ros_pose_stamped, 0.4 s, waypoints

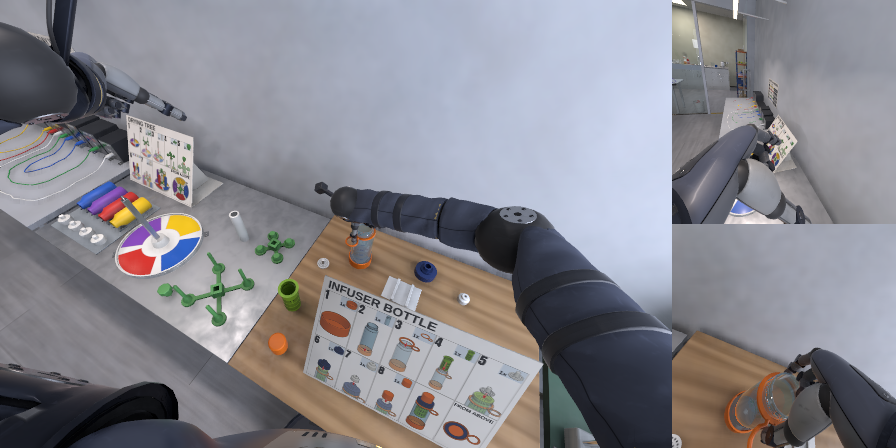R 622 29 169, 0 0 -100, 86 -52 1, 51, tips 15 1 125, 15 89 125, 6 45 65, -10 42 57, -21 41 52. L 481 394 578, 73 -9 -67, -30 -93 -20, 72, tips 15 12 123, 15 -105 124, 6 -44 74, -10 -39 67, -22 -38 60. Base. Camera 127 16 752, 65 13 -75, 20 -98 0
right_pose: {position: {x: 0.6224, y: 0.0293, z: 0.1689}, orientation: {x: 0.871, y: 0.492, z: 0.000, w: 0.003}}
right_gripper: {position: 0.0508}
right_thumb: {thumb_x: 0.0149, thumb_y: 0.0011, thumb_z: 0.1247}
right_index: {index_x: 0.0151, index_y: 0.0891, index_z: 0.1253}
right_middle: {middle_x: 0.0061, middle_y: 0.0447, middle_z: 0.0646}
right_ring: {ring_x: -0.0103, ring_y: 0.0419, ring_z: 0.0575}
right_little: {little_x: -0.0215, little_y: 0.0411, little_z: 0.0523}
left_pose: {position: {x: 0.4806, y: 0.3940, z: 0.5776}, orientation: {x: -0.897, y: 0.180, z: -0.403, w: 0.032}}
left_gripper: {position: 0.0716}
left_thumb: {thumb_x: 0.0151, thumb_y: 0.0121, thumb_z: 0.1231}
left_index: {index_x: 0.0155, index_y: -0.1052, index_z: 0.1239}
left_middle: {middle_x: 0.0063, middle_y: -0.0440, middle_z: 0.0745}
left_ring: {ring_x: -0.0100, ring_y: -0.0394, ring_z: 0.0673}
left_little: {little_x: -0.0216, little_y: -0.0385, little_z: 0.0604}
base: {forward: 0.0000, left: 0.0000, turn_left: 0.000}

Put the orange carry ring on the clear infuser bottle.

right_pose: {position: {x: 0.6222, y: 0.0292, z: 0.1715}, orientation: {x: 0.870, y: 0.493, z: -0.002, w: 0.002}}
right_gripper: {position: 0.0563}
right_thumb: {thumb_x: 0.0152, thumb_y: -0.0031, thumb_z: 0.1245}
right_index: {index_x: 0.0151, index_y: 0.0933, index_z: 0.1251}
right_ring: {ring_x: -0.0106, ring_y: 0.0422, ring_z: 0.0571}
right_little: {little_x: -0.0207, little_y: 0.0401, little_z: 0.0531}
left_pose: {position: {x: 0.4739, y: 0.3750, z: 0.5254}, orientation: {x: -0.883, y: 0.270, z: -0.384, w: -0.005}}
left_gripper: {position: 0.0504}
left_thumb: {thumb_x: 0.0152, thumb_y: -0.0053, thumb_z: 0.1255}
left_index: {index_x: 0.0155, index_y: -0.0868, index_z: 0.1265}
left_middle: {middle_x: 0.0063, middle_y: -0.0430, middle_z: 0.0731}
left_ring: {ring_x: -0.0101, ring_y: -0.0401, ring_z: 0.0649}
left_little: {little_x: -0.0206, little_y: -0.0395, little_z: 0.0589}
